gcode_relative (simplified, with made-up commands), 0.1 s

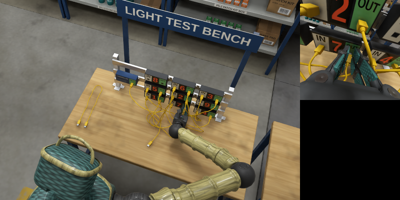R 820 -420 932, 88 -21 -42, -23 -97 -1, 15. Base. Camera -191 -265 2591, 54 4 -84, 11 -99 3

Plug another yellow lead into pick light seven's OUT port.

G91 G1 X1.4 Y-0.3 Z0.6 A0.1 B0.5 C0.0 S7.8
